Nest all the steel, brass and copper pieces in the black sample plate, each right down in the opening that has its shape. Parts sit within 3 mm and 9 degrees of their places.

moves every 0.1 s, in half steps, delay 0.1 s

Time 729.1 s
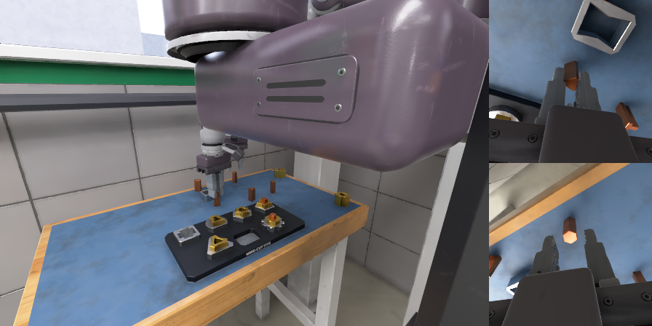C517 R489571455500600499596500526033e527469417 L477576407500600500568500574016e485458372

L505446458500492500500
L510448427498488501500
L512464408498486501500
L513484399499486498500
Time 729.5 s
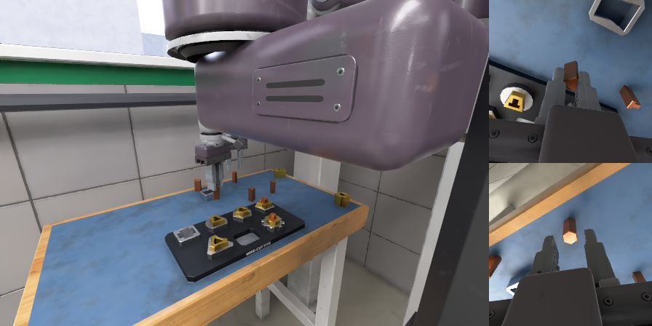C517 R489571455500600499596500526033e527469417 L478566399500600500563500578016e486446367

L514496396501486496500
L516498396500484494500
L514500396499484496500
L514500394498486501500
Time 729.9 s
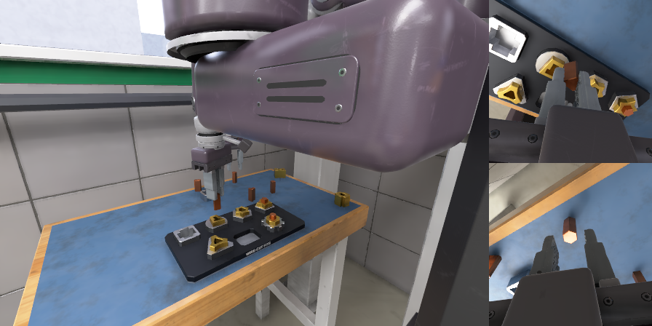C517 R489571455500600499596500526033e527469417 L481564377502600501554498584016e486439357

L512500397497488505500
L511502406496488508500
L509506430497492503500e496500495
L507506456499494498500e493506498
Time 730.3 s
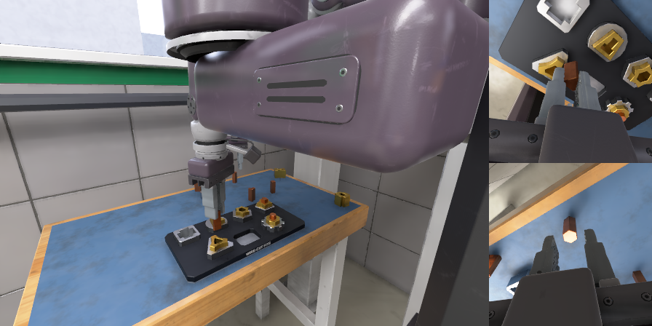C517 R489571455500600499596500526033e527469417 L484564356499600500545500589016e487437348

L504504480e492504502
L502500493e499502503
Le502500499
hold
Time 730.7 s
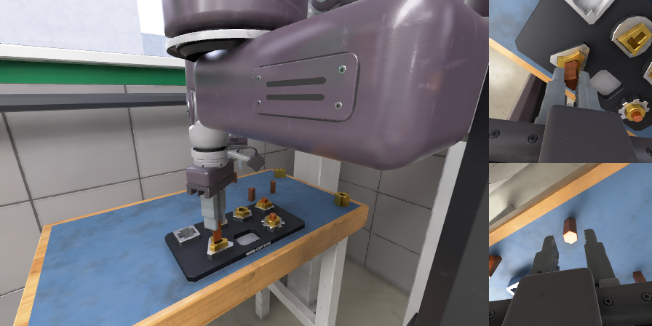C517 R489571455500600499596500526033e527469417 L484565350500600500543500590016e485438348

hold
hold
R500502500 L502500499501498502500
R500504500 L504504499503496501500e499504509
